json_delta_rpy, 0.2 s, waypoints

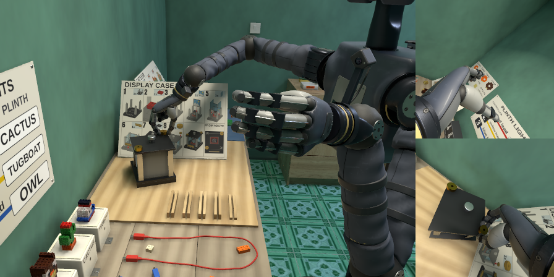R 571 -343 152, 0 0 -100, 98 -22 0, 18, tips 15 31 124, 23 63 125, 7 64 125, -10 42 56, -22 41 51. L 516 363 481, 95 -28 14, -25 -95 -22, 96, tips 15 12 123, 21 -106 124, 4 -106 125, -13 -107 122, -28 -104 102. Base. Camera 643 765 608, -19 -90 -40, -98 19 3

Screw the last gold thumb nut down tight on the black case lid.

{"right": {"position": {"x": 0.1, "y": -0.2, "z": 0.8}, "rotation": {"roll": -0.7, "pitch": -0.2, "yaw": -27.0}, "grip": 0.03, "thumb": {"thumb_x": 1.0, "thumb_y": 11.2, "thumb_z": -3.0}, "index": {"index_x": -0.7, "index_y": -4.1, "index_z": -1.2}, "middle": {"middle_x": -0.3, "middle_y": -6.0, "middle_z": -2.2}, "ring": {"ring_x": -0.2, "ring_y": 0.2, "ring_z": -0.2}, "little": {"little_x": 0.4, "little_y": 0.0, "little_z": -0.1}}, "left": {"position": {"x": -0.2, "y": 0.7, "z": -0.2}}}
